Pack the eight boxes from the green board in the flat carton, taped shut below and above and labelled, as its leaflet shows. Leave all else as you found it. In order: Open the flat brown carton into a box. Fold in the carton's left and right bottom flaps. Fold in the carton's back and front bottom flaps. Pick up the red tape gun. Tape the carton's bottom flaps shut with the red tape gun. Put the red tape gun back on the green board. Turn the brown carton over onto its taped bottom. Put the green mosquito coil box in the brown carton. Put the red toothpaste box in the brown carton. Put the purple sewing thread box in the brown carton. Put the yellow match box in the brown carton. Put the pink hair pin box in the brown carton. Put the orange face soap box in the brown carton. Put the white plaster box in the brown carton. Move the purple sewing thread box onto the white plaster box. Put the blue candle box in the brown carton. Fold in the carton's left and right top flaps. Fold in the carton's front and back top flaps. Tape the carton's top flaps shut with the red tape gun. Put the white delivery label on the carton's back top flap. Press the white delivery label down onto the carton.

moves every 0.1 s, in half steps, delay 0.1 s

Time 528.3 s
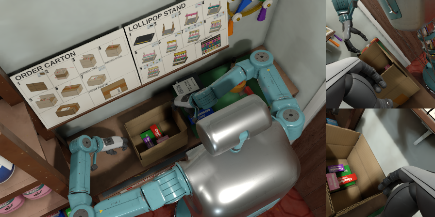C565 R507859414504600497419505559064t515507625i521586626m504587625e584814444 L434862370506600503413507452024t515473624i521434625m504434625e420810291

R593538563501570494500
R596546562501570494500
R602550561501570494500e565524491
R609552560502572492500e568518490
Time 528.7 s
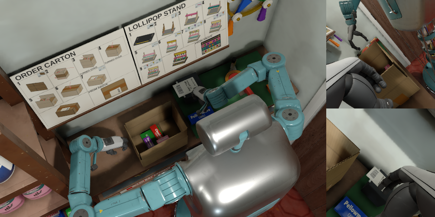C565 R524865426504600495453506588064t515507625i521586626m504587625e597818444 L434862370506600503413507452024t515473624i521434625m504434625e420810291

R611550559501570494500
R618550555501568494500
R621548553500568496500
R626544548500566496500e584500471
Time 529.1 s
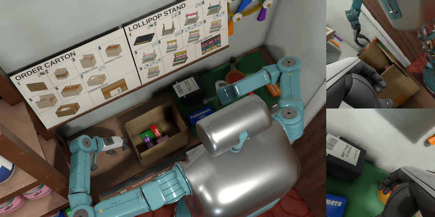C565 R551877440505600493509506599064t515507625i521586626m504587625e614822440 L434862370506600503413507452024t515473624i521434625m504434625e420810291

R627542547502562496500e583490470
R626542544501560498500e580486467
R626542544499560497500e572484465
R628538545499560497500e565480466
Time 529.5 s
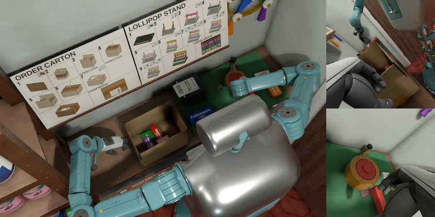C565 R578886450503600492553506585064t515507625i521586626m504587625e632821434 L434862370506600503413507452024t515473624i521434625m504434625e420810291

R628538545499558497500e557480466
R626540544499552497500e547480470
R626540544501548498500
R613536537500538500500 L500500500
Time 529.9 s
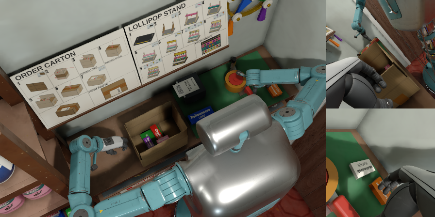C565 R605895460500599490582505556064t515507625i521586626m504587625e644817427 L434862370506600503413507452024t515473624i521434625m504434625e420810291

R594528532500522500500
R561518522500510500500
R527508509
hold
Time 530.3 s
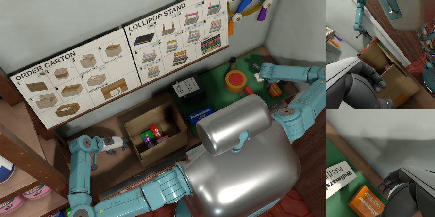C565 R622900466498599489590506543064t515507625i521586626m504587625e650814422 L435862370506600503413507452024t515473624i521434625m504434625e420810291

R500498500
hold
R500502500
R500516500
R500532500500502500500t500502500i500498500m500497500
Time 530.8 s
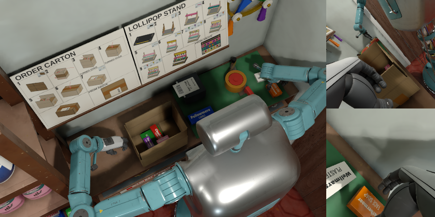C565 R622900466499599490590506543064t515507625i521586626m504587625e650814422 L435862370506600503413507452024t515473624i521434625m504434625e420810291

R500536500t500507500i500492500m500492500
R498530499t500501500i500497500m500496500
R498518499t500504500i500498500m500499500
R500510500t500501500i500498500m500498500
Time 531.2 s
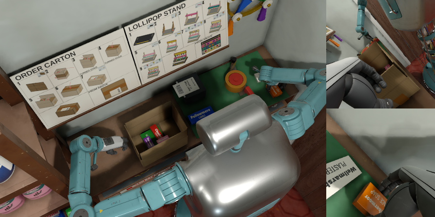C565 R622907466498599490590506542056t515511625i521582626m504581625e648817423 L435862370506600503413507452024t515473624i521434625m504434625e420810291

Rt500503500i500495500m500495500
Rt500504500
R500500500t500504500i500496500m500496500
R498496499t500504500
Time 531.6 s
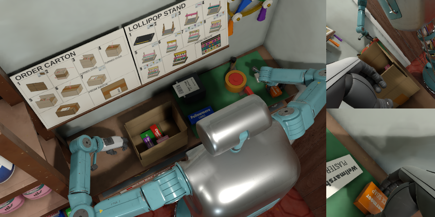C565 R622908466498599490590506542049t515514625i521578626m504577625e647818423 L434862370506600503413507452024t515473624i521434625m504434625e420810291

R495470497500496500500t500502500m500499500
R483440494500488500500t500507499i500495499m500498499
R449424481500472500500t501511498i500492499m500496499
R411426468500456500500t501511498
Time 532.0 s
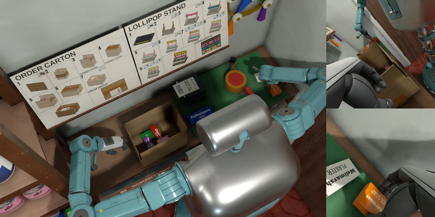C565 R619900465499599490588506548047t515515625i521576625m504577625e649815422 L435862370506600503413507452024t515473624i521434625m504434625e420810291

R388434463498446499500t501512498i500491499m500494499e484494519
R380444463497442501500
R375452463497440501500
R372456464496440500500m500497500
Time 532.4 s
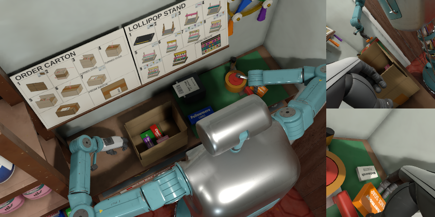C565 R595886457503599490562506578044t515516624i521576626m504574625e647814425 L434862370506600503413507452024t515473624i521434625m504434625e419810291

R372460464496440500500t500510499i500492499m500499500
R372462464497440501500t500509499i500493499e426514543
R371464461497438501500t500507500i499494499m501500500e419508544
R372462460496438500500t501506500
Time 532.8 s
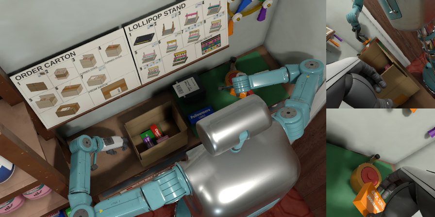C565 R568878449508599490522508597044t515516624i522576626m504573625e634818434 L434862370506600503413507452024t515473624i521434625m504434625e419810291

R375460454496436500500t501505500i499495499
R379458452497434501500m500501500
R383458447496432503500t501505499e416486524
R387458445496432503500e416480520
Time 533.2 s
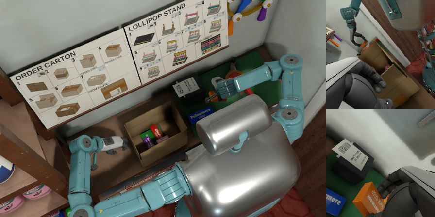C565 R542869439513599493474510596045t515515625i521576625m505574625e615819441 L434862370506600503413507452024t515473624i521434625m504434625e419810291

R390458442499432502500t500506499i500494499e418482515
R393460441499432502500t500508499i500493499m500499500e417480509
R394462439499432502500t501510499i500492499m500498500e419474506
R396466440499432502500
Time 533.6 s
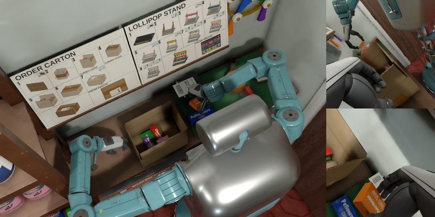C565 R519860427515599499431511571045t515515624i521576625m505574625e596815445 L434862370506600503413507452024t515473624i521434625m504434625e419810291

R397472443500432500500t501511499i500491499
R398482444498432499500t501509499i500492499
R403504444498432499500t501508499i499493499
R411526446498432499500t501507499
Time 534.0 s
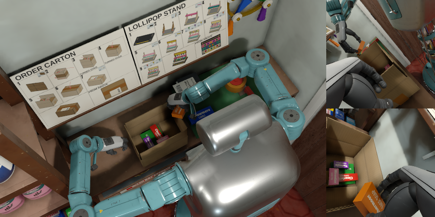C565 R497855414514599506405512529044t515516624i522576626m505574625e578810443 L434862370506600503413507452024t515473624i521434625m504434625e419810291

R423558452498432499500t501506500i499494499m499500500
R434584462497432501500
R439608483497434501500t501506500
R441618501499442502500t501506499i500495499e458548463
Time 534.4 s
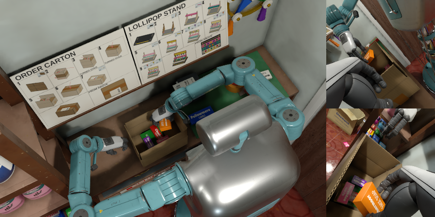C565 R481869405511599512403513479044t515515625i521576626m504573625e565815437 L434862370506600503413507452024t515473624i521434625m504434625e419810291

R454616510499458502500t501505499e464546461
R470604514499472502500m501501500
R488582510500486500500t500506499i500494499m501500500
R500560504t500506500i500495500
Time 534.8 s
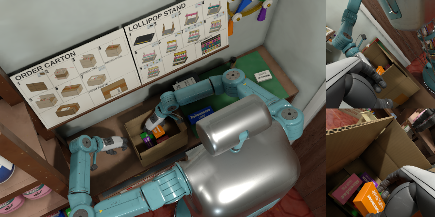C565 R472891406507599513413513452045t515515624i521576625m504574625e557825429 L434862370506600503413507452024t515473624i521434625m504434625e419809291

R502534501t500502500i500498500m499500500e504526488
R504522505500500500500t500498500i500504500
Rt500498500i500505500m499501501
Rt500498500i500505500m500501501
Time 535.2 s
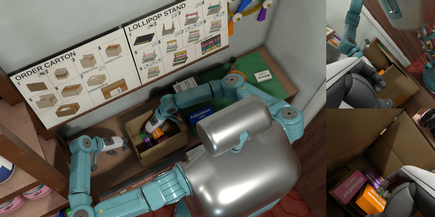C565 R471896406505599513414511451046t515514624i521575625m503575625e557830426 L435862370506600503413507452024t515473624i521434625m504434625e420810291

R504504502t500497500i500504500m500502500
Rt500494500i500506500m500507500
Rt500497500m501509499
Rm501508500
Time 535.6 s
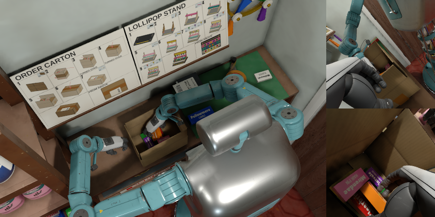C565 R472897407506599513414512451053t515511624i521581625m503578625e557831426 L435862370506600503413507452024t515473624i521434625m504434625e419810291

Rm501503500
hold
R500494500m500499500
R500468500500502500500m500499500
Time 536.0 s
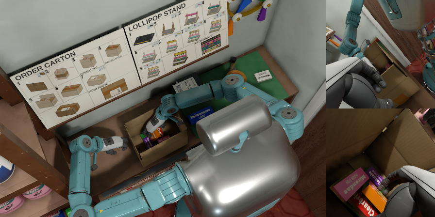C565 R472897407506599514414512451059t515510624i521584625m504585625e557831426 L434862370506600503413507452024t515473624i521434625m504434625e419810291

R504436502500506500500t500497500i500503500m500502500
R514402512500518500500m500502500
R529382522498532499500t500498500
R546378533497542501500e549438550
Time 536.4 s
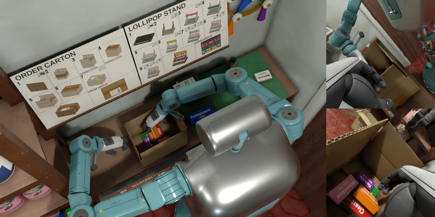C565 R474882408507599513409512460063t515508624i521586625m504586625e560825431 L434862370506600503413507452024t515473624i521434625m504434625e419810291

R562388541496548500500e563440548
R584414552496550500500
R603444562497550501500
R615476565496548503500
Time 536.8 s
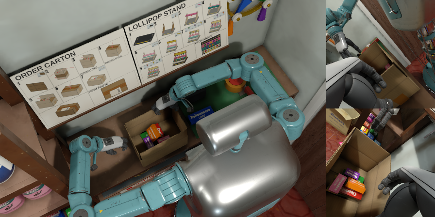C565 R489860418510599508401510493064t515508624i521586625m504586625e573814441 L434862370506600503413507452024t515473624i521434625m504434625e420809291

R618502567496544503500
R618522567497542501500
R617532566499540502500e626506490
R615538565499540502500e623502479
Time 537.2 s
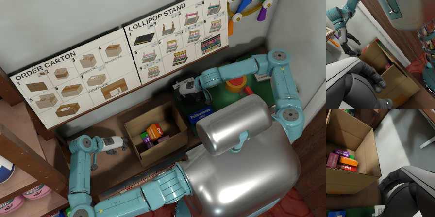C565 R514861432509600503403508525064t515508624i521586625m504586625e600814445 L435862370506600503413507452024t515473624i521434625m504434625e420809291

R614540563497538501500
R614544563497538501500
R612544562499538502500
R611544563502538501500
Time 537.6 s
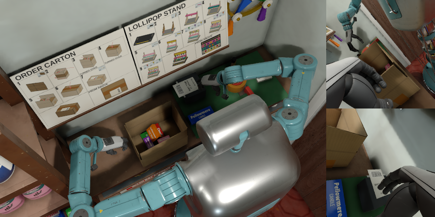C565 R535869444507600499413507548064t515508624i521586625m504586625e626815438 L434862370506600503413507452024t515473624i521434625m504434625e420809291

R611544563502538501500
R613544564499538502500
R614546563499538502500
R612546562501538503500
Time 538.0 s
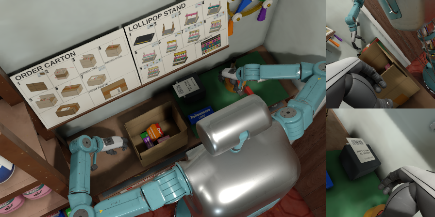C565 R562879459505600497432506573064t515508624i521586625m504586625e644813428 L434862370506600503413507452024t515473624i521434625m504434625e420809291

R612546562501536503500
R611546563502536501500
R611546563502534501500
R608548562502532501500
